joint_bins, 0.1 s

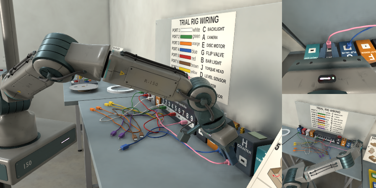R joints 27 62 53 67 -37 43 -20, 793 48 901, 39 32 -86, -62 79 1, 15. Torso joints 474. Base. Camera 769 -618 1237, -33 91 -24, 94 34 0

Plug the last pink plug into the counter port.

127 129 128 126 128 129 128 0 128 128 128 128
